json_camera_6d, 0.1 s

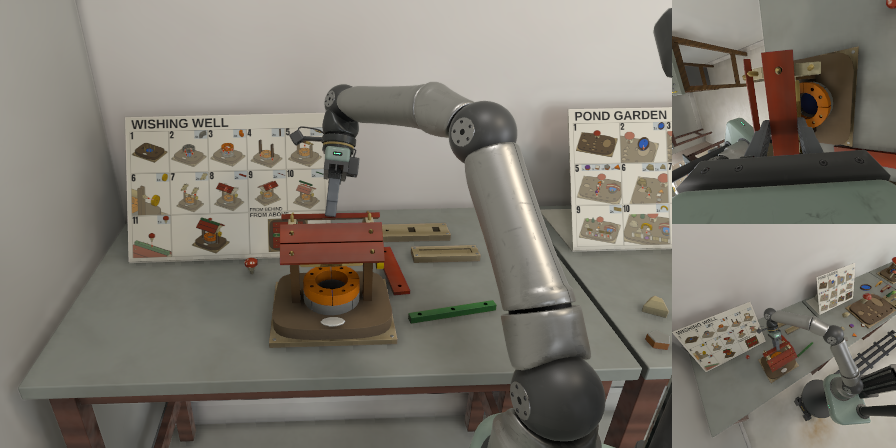R -11 -25 1055, -11 99 -9, -3 8 100, 38. Camera 1611, -1 -88 -48
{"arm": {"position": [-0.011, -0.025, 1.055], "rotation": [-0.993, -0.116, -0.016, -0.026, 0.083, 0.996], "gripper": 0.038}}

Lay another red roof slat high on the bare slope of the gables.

{"arm": {"position": [-0.011, -0.025, 1.055], "rotation": [-0.993, -0.117, -0.016, -0.025, 0.083, 0.996], "gripper": 0.049}}
